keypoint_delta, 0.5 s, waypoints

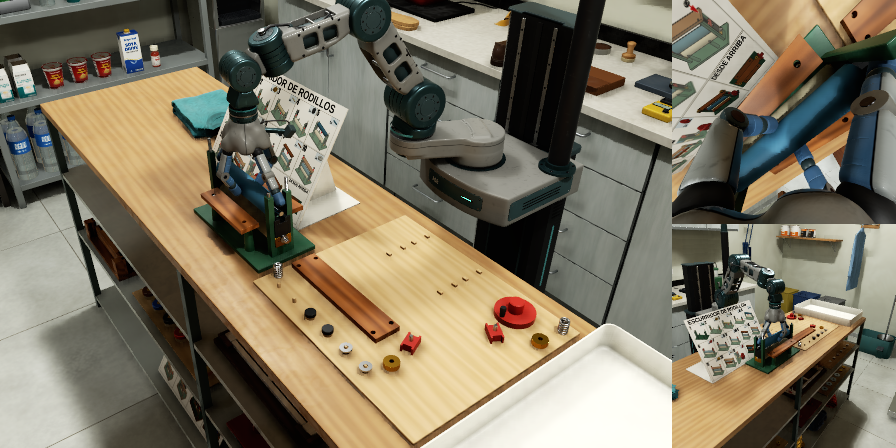R -194 748 1255, 0 100 0, -79 0 -61, 37, tips 0 -24 155, 124 0 138, 0 32 159, -123 0 139. Base. Camera 875, 0 56 83, 100 0 0

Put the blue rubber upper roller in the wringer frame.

R500511501488499489513499508t500518491i498500502m500477490r503500503 B500500500
